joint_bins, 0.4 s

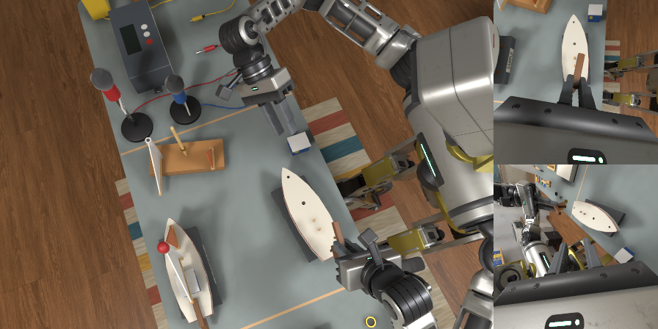R joints 108 54 -81 94 -33 87 8, 388 -131 263, -25 73 -64, 58 -41 -70, 30. L joints 63 52 -29 132 -77 92 -17, 332 120 174, 17 -59 -79, -98 -1 -20, 11. Torso joints 318. Base. Camera 513 203 1034, -4 -34 -94, -97 25 -5

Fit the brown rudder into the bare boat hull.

146 140 135 122 105 145 121 69 105 144 117 132 115 125 155 0 128 128 128 128
